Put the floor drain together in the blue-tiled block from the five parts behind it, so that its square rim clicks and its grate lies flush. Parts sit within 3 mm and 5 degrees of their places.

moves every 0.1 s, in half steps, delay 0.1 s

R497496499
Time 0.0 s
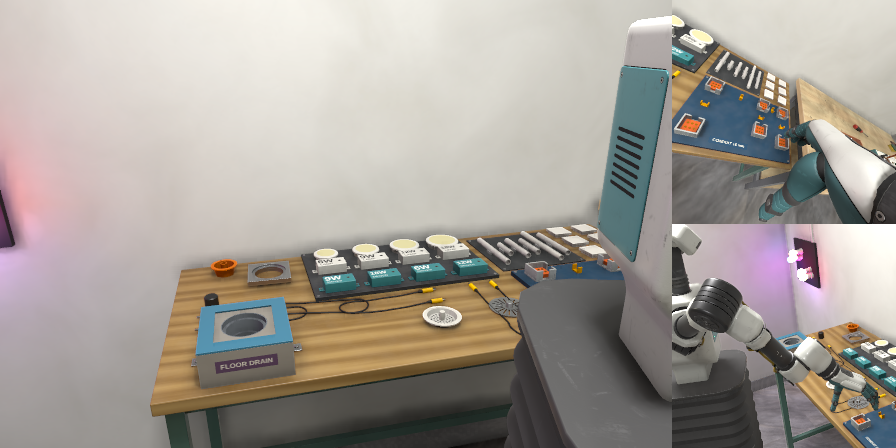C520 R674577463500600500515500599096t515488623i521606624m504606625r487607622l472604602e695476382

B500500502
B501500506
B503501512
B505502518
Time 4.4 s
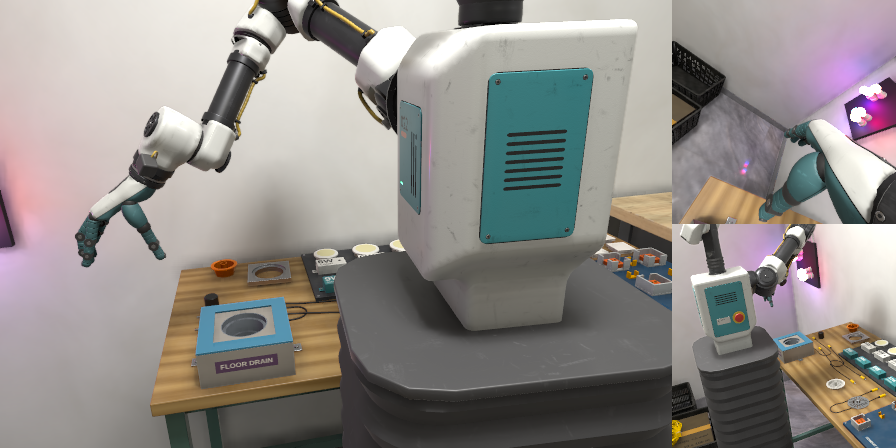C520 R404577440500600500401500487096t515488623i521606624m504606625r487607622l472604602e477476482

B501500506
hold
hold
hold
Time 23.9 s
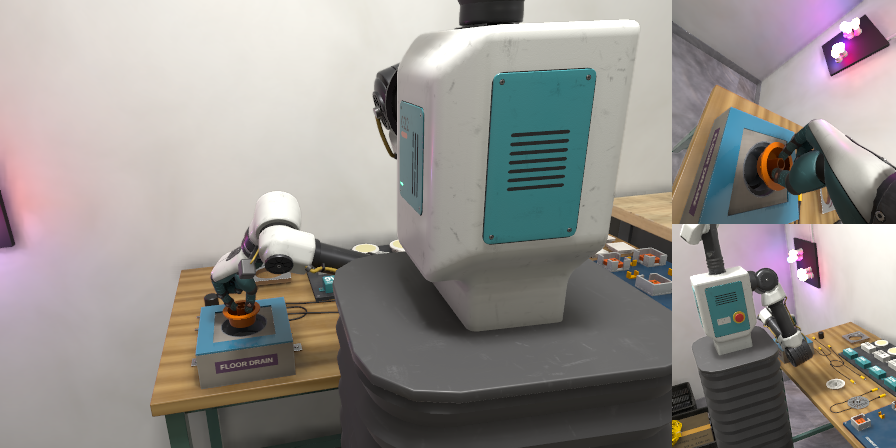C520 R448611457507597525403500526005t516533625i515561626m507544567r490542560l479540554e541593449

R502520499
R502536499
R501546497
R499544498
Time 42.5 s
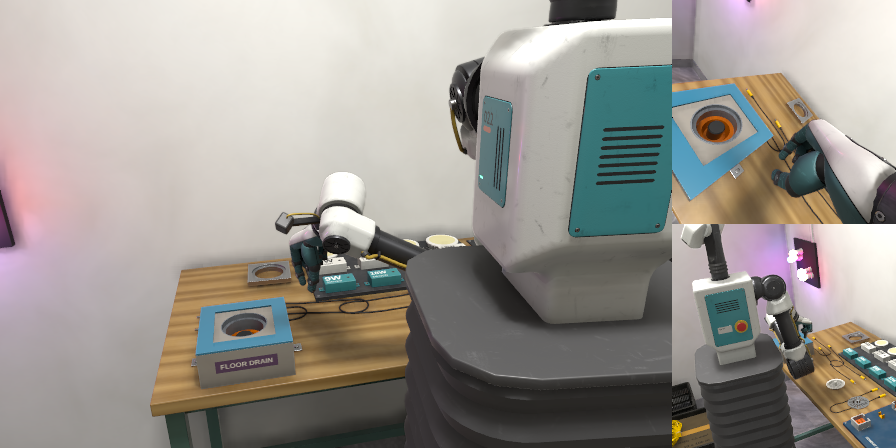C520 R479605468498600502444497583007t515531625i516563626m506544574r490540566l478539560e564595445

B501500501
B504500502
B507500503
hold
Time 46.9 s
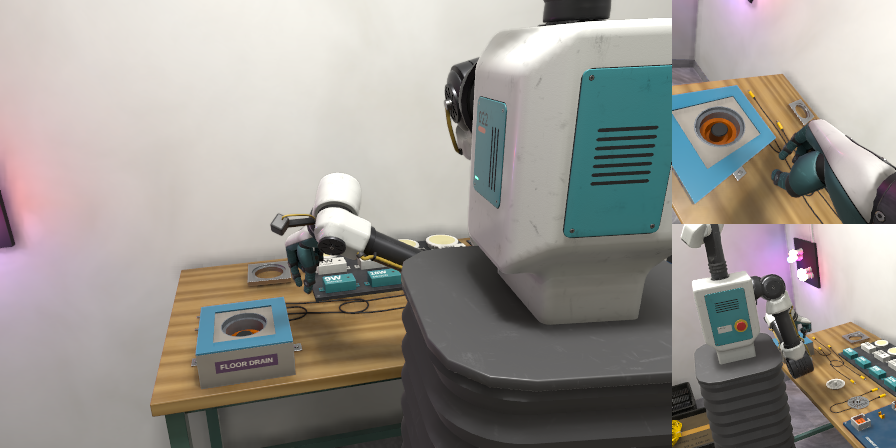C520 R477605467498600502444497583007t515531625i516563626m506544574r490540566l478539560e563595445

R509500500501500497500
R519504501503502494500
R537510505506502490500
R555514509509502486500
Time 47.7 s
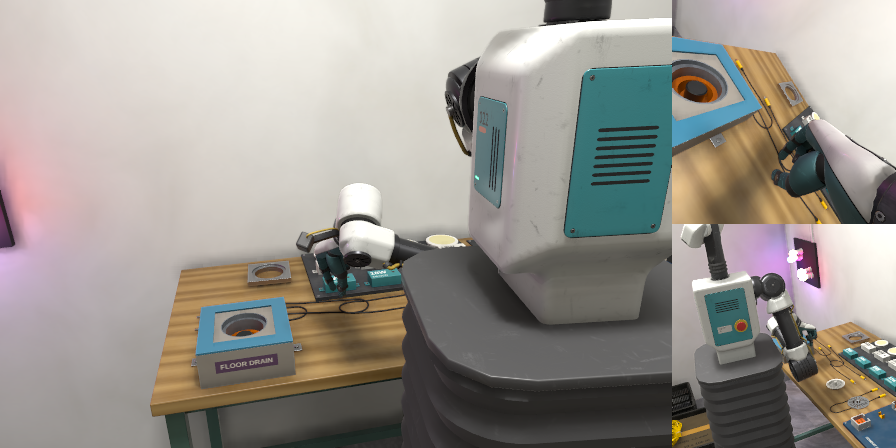C520 R496611472514598511446499584007t515531625i516563626m506544574r490540566l478539560e575592446

R602530521516506474500
R602530521515506472500
R602532521515506472500
R600532522515504472500
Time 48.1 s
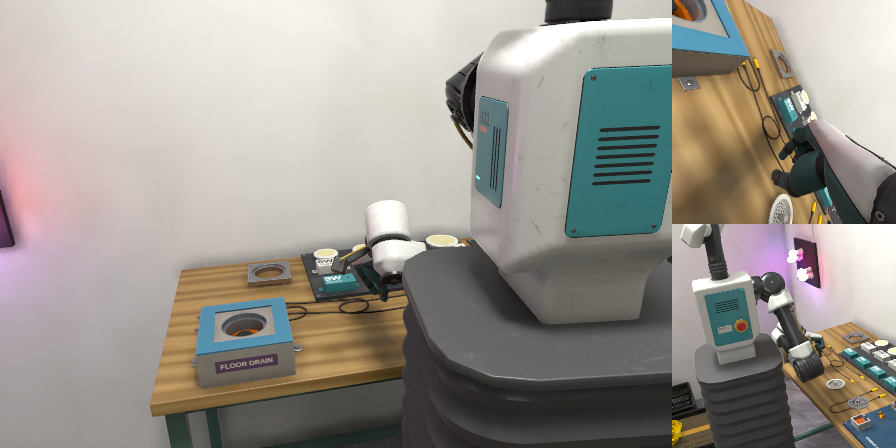C520 R517617476532593519449500586007t515531625i516563626m506544574r490540566l478539560e591584448

R600532522515506472500
R597530521516506474500
R585526519513504477500
R571522515512504480500
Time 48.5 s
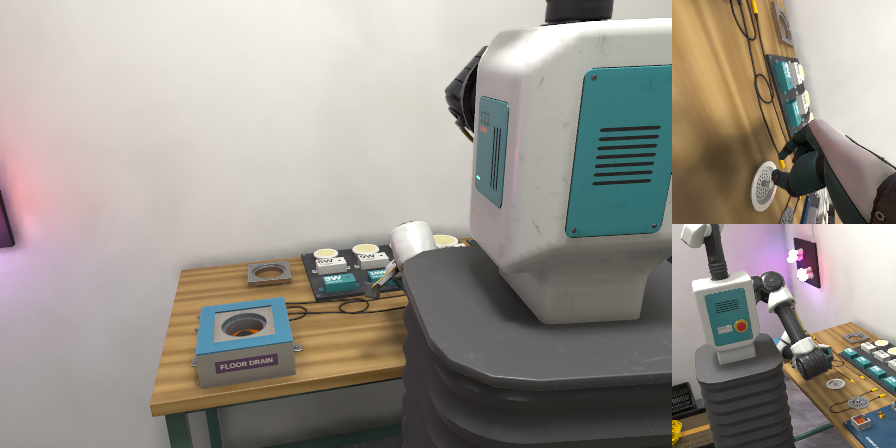C520 R537623481548583526452500588007t515531625i516563626m506544574r490540566l478539560e603575450

R550514510508502485500
R535508506506502490500
R520504503503502494500
R510502502
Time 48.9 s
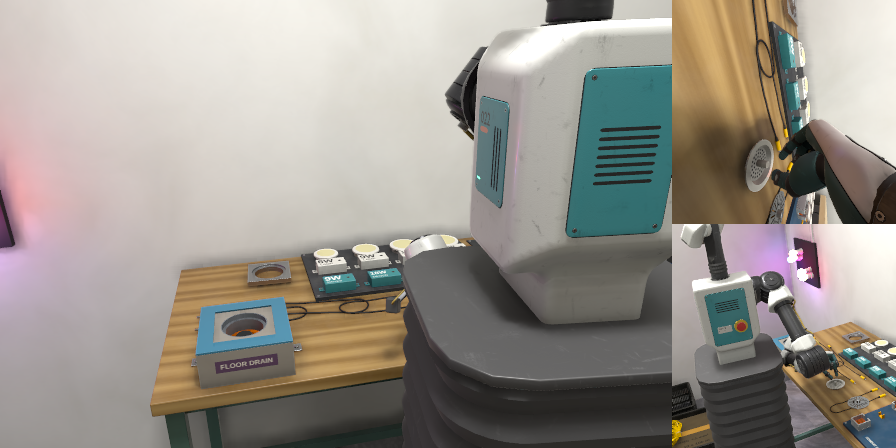C520 R547626484556577529454500589007t515531625i516563626m506544574r490540566l478539560e609570449

hold
hold
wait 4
R498506496
R498518496
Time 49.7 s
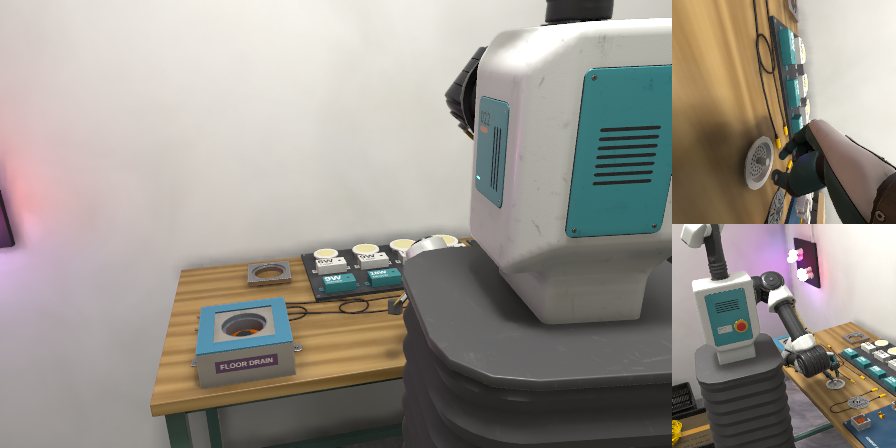C520 R548626484557577529454500589007t515531625i516563626m506544574r490540566l478539560e609569450

R497526499
R497528499
R499520498
R498512496
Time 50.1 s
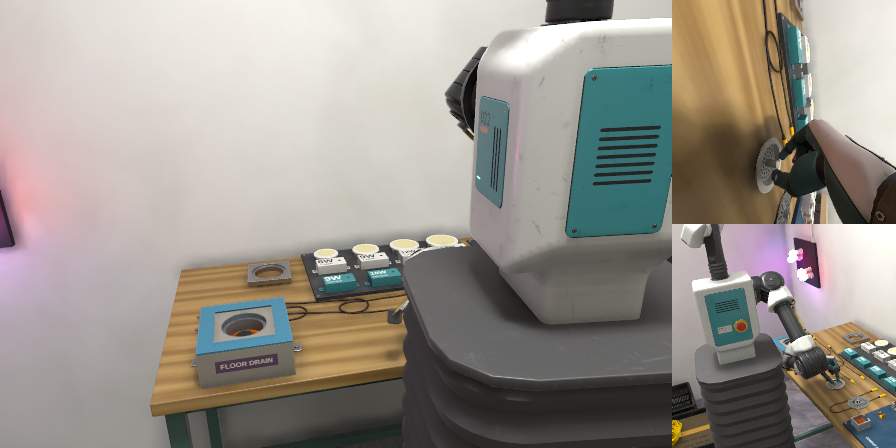C520 R548632484557577529454500589007t515531625i516563626m506544574r490540566l478539560e608571448

hold
hold
R499498498
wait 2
Rt500506500i500495500
hold
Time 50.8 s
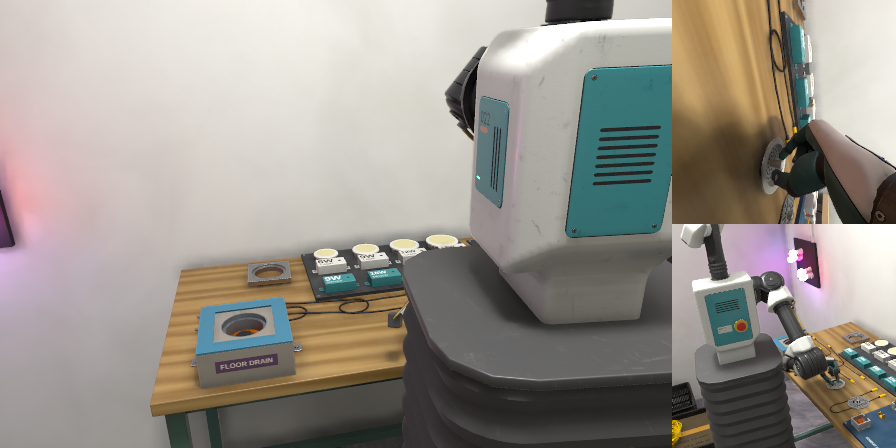C520 R548633484557577529454500589007t515531625i516563626m506544574r490540566l478539560e608571447

Ri500494500
hold
Rt500505498i501494498m500500499r500500499l501500499
Rt500507497i501493497m500500497r500500497l501500497
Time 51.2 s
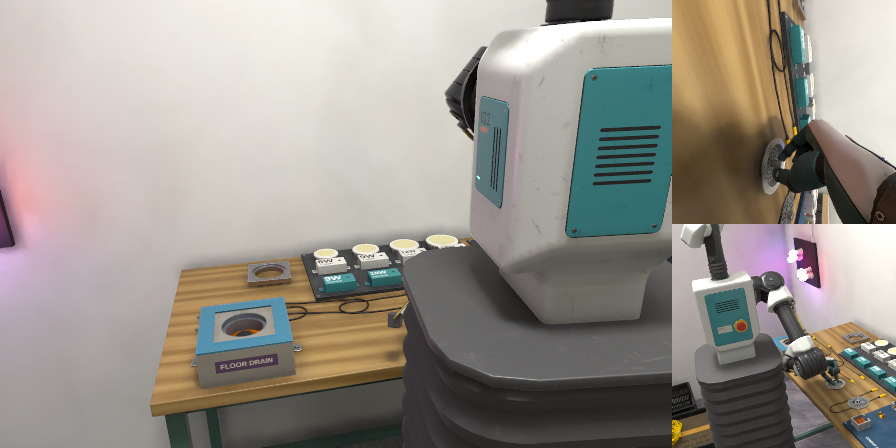C520 R548633484557577529454500589001t515535625i516559626m506544574r490540566l478539560e608571448

Rt500509498i501492498
Rm500500497r500500497
Rt501508498m500500497r500500497l500500498
Rm500500497l500500498
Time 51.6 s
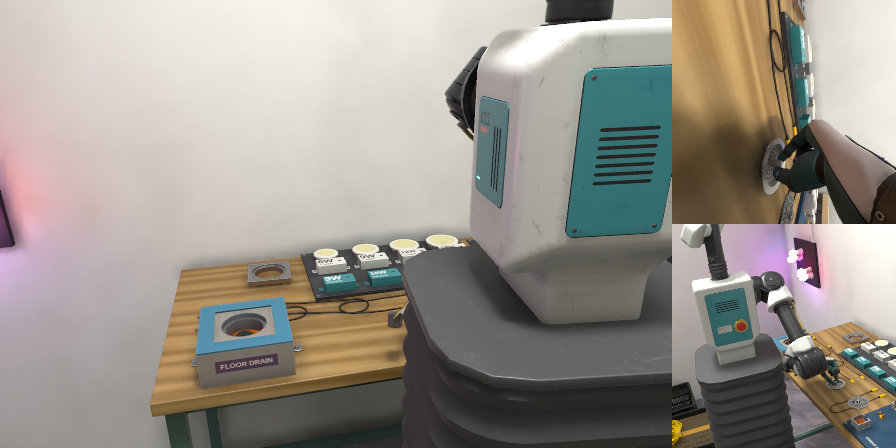C520 R548633484557577529454500589000t515536625i516558626m506544571r490540562l479539557e608571448

hold
R497496499i501492497m500500497r500501498l500501498
R497488499
R496474497
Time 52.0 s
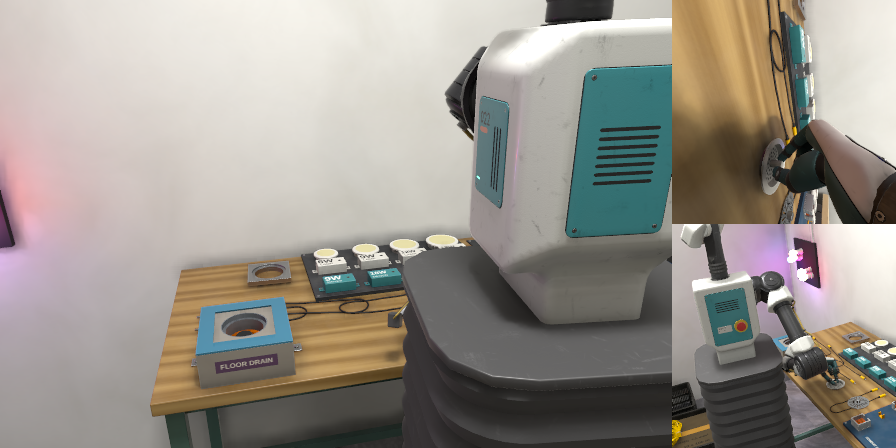C520 R548633484557577529454500589000t515536625i516558626m507544568r490540560l479540554e608571448

R493454495500494500500
R482438491500488500500
R468430487501476497500
R457430482501466497500
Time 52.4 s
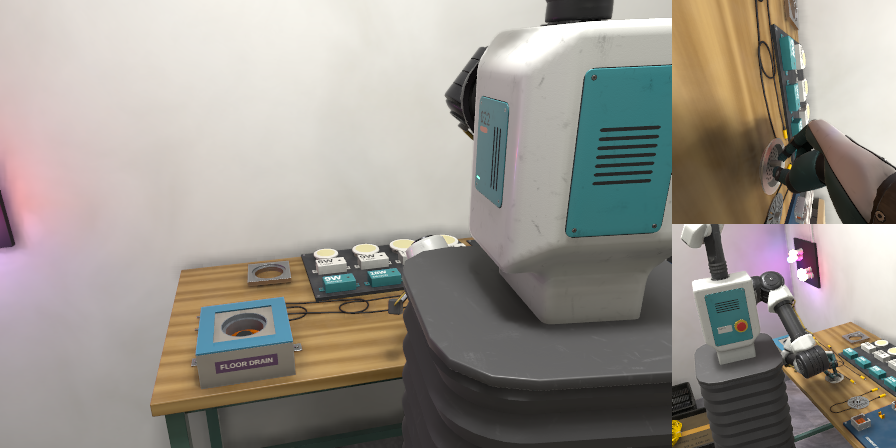C520 R546624484555577532450500586000t515536625i516558626m507544567r490541559l479540554e609569449

R447432481500460500500
R442436481500458500500
R438448485500460500500
R431458489500460500500
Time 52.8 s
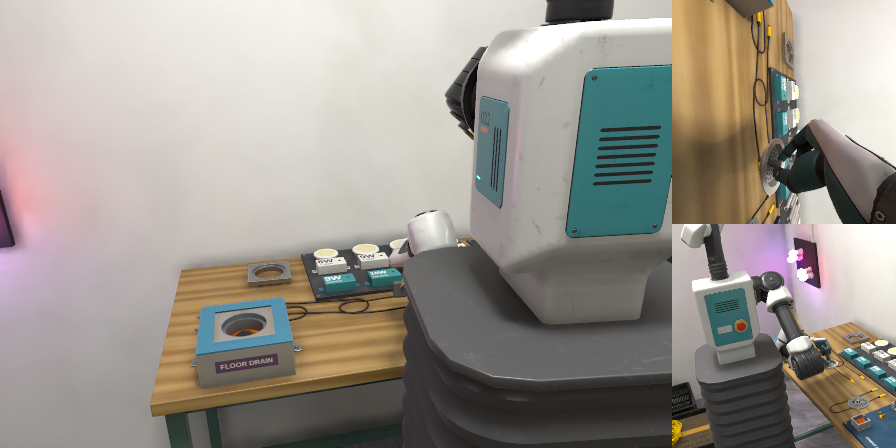C520 R535611481546576546429500570000t515536625i516558626m507544567r490541559l479540554e610570444

R425470495500458500500
R421482496500458500500
R418492498501458502500
R416496499501460502500
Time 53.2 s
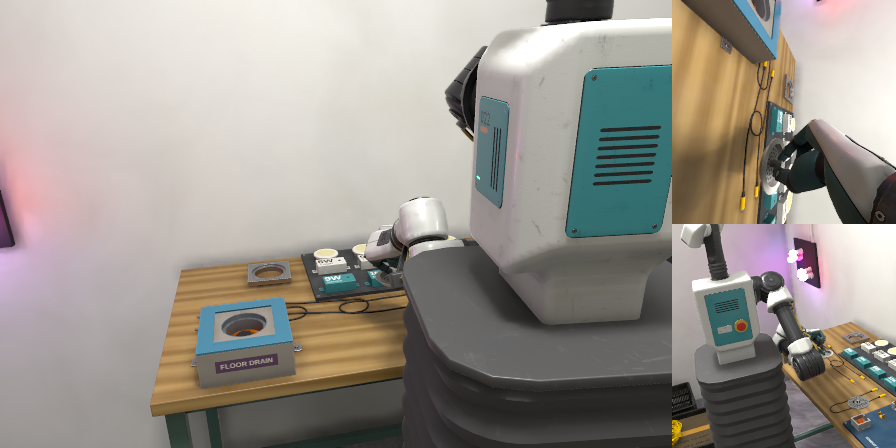C520 R521607481531576556412501548000t515536625i516558626m507544567r490541559l479540554e606574446

R415498497500460500500
R415498493500458500500
R417498488500458500500
R418498482500458500500
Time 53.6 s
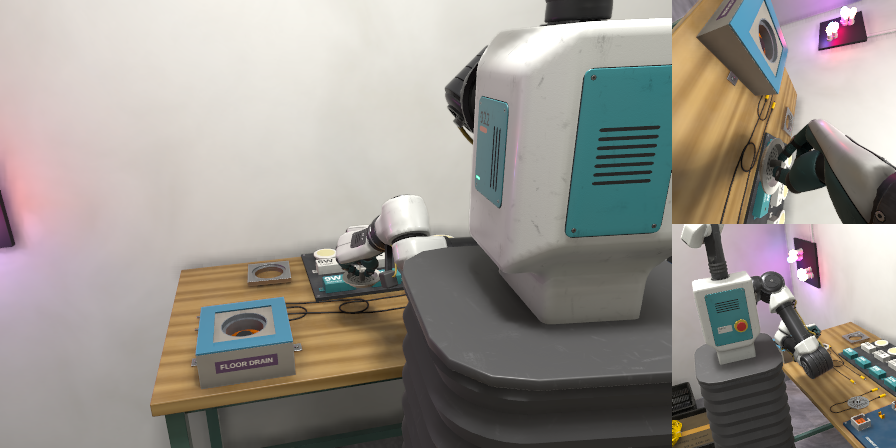C520 R504607481515576563403501522000t515536625i516558626m507544567r490541559l479540554e599577455

R421496474498460501500
R422496469498460501500
R426498462498458501500
R427498457500458500500
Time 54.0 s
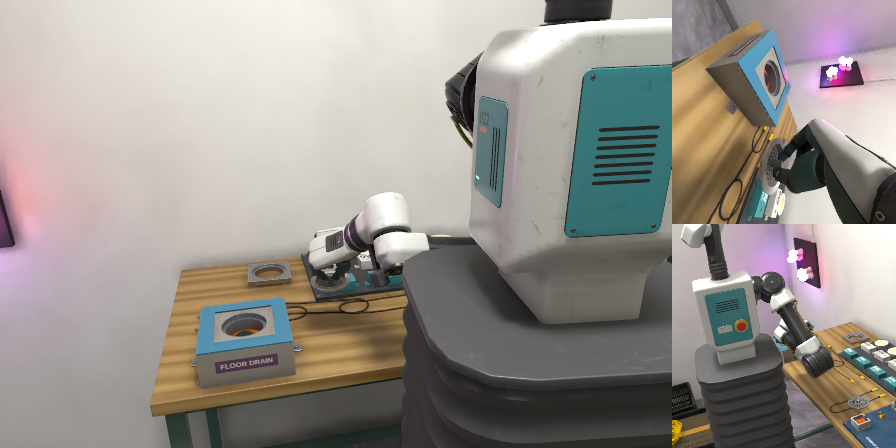C520 R488607477497577564400501495000t515536625i516558626m507544567r490541559l479540554e591581458

R428498454501460502500
R426498451501458502500
R428500450498458501500
R428504454498458501500
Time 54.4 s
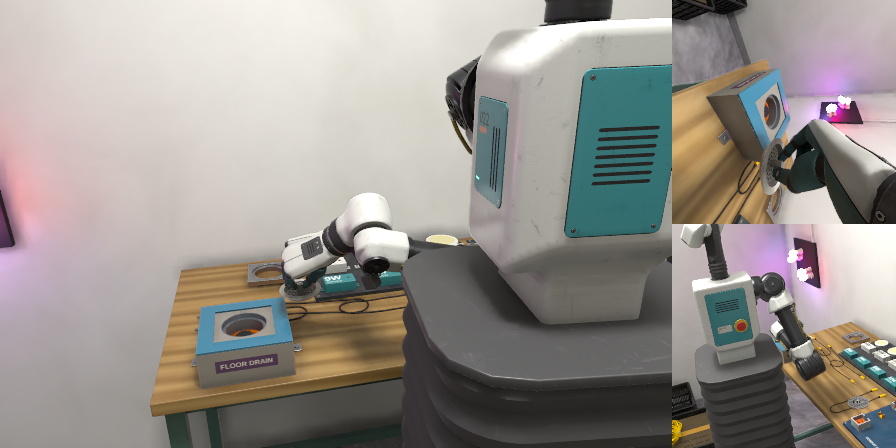C520 R473607468479576561405500468000t515536625i516558626m507544567r490541559l479540554e582588452

R427510460500460500500
R427514464500460500500
R430518469500462500500
R437520475500464500500
